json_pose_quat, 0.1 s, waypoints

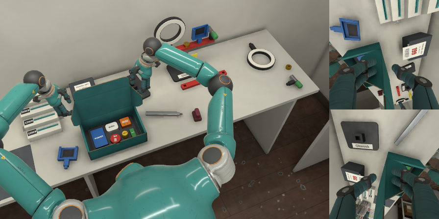R 571 -147 203, 8 32 -94, -95 -25 -17, 33, tips 0 -26 146, 12 25 147, -12 24 146. L 575 149 205, 10 -32 -94, 94 -27 19, 33, tips 0 26 145, 12 -25 147, -12 -24 147. Base. Camera -327 101 1307, 54 -23 -81, -39 -92 0
{"right": {"position": [0.571, -0.147, 0.203], "rotation": [0.155, -0.787, 0.594, 0.063], "gripper": 0.033, "thumb": [0.000, -0.026, 0.146], "index": [0.012, 0.025, 0.147], "middle": [-0.012, 0.024, 0.146]}, "left": {"position": [0.575, 0.149, 0.205], "rotation": [0.159, 0.795, 0.583, -0.055], "gripper": 0.033, "thumb": [0.000, 0.026, 0.145], "index": [0.012, -0.025, 0.147], "middle": [-0.012, -0.024, 0.147]}, "base": [0.000, 0.000, 0.000]}

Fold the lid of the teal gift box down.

{"right": {"position": [0.567, -0.140, 0.203], "rotation": [0.159, -0.811, 0.558, 0.068], "gripper": 0.034, "middle": [-0.012, 0.025, 0.146]}, "left": {"position": [0.571, 0.140, 0.205], "rotation": [0.163, 0.819, 0.547, -0.058], "gripper": 0.034, "middle": [-0.012, -0.025, 0.147]}}
